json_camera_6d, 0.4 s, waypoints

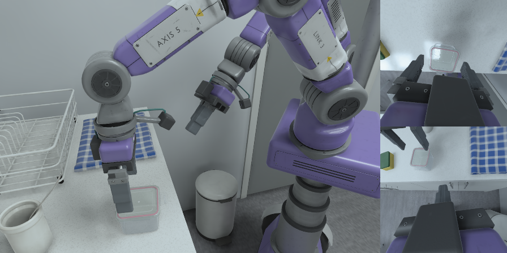R 7 4 623, -56 83 2, -45 -33 83, 0. L -124 118 487, 1 88 48, -13 -48 87, 94. Camera 438, -1 -87 -48
{"right": {"position": [0.007, 0.004, 0.623], "rotation": [-0.699, -0.452, -0.555, -0.449, -0.326, 0.832], "gripper": 0.000}, "left": {"position": [-0.124, 0.118, 0.487], "rotation": [-0.992, 0.074, -0.105, -0.127, -0.477, 0.869], "gripper": 0.094}}

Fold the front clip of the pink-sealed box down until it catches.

{"right": {"position": [-0.004, 0.071, 0.570], "rotation": [-0.486, -0.513, -0.707, -0.640, -0.342, 0.688], "gripper": 0.000}, "left": {"position": [-0.124, 0.122, 0.489], "rotation": [-0.990, 0.076, -0.118, -0.141, -0.480, 0.866], "gripper": 0.094}}
